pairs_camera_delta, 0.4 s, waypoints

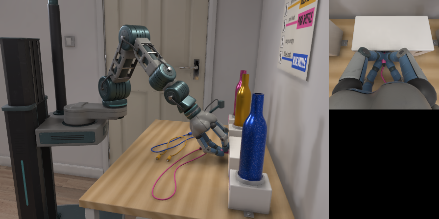R 210 141 940, 64 77 3, -68 59 -44, 11, tips 0 -12 153, 9 0 152, 0 18 157, -20 0 157. Base. Camera 409, 2 -97 -24

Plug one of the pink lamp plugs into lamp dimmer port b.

position x=-7 y=-4 z=+0 rotation rx=+0.0 ry=+0.0 rz=+0.1 grip=+18 thumb thumb_x=+0 thumb_y=-11 thumb_z=+3 index index_x=+14 index_y=+0 index_z=+4 middle middle_x=+0 middle_y=+8 middle_z=+0 ring ring_x=-7 ring_y=+0 ring_z=+0 | base forward=+0 left=+0 turn_left=+0.0
